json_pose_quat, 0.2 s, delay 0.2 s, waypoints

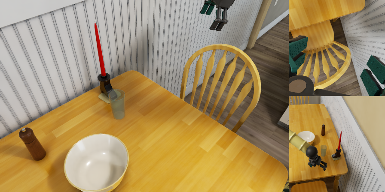R 610 -587 377, 27 -9 -96, 18 -97 14, 112. Camera 897 353 827, 0 -72 -70, -100 0 0
{"arm": {"position": [0.610, -0.587, 0.377], "rotation": [0.059, 0.984, 0.099, 0.132], "gripper": 0.112}}

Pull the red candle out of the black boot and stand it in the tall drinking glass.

{"arm": {"position": [0.725, -0.603, 0.368], "rotation": [0.127, 0.949, 0.143, 0.252]}}
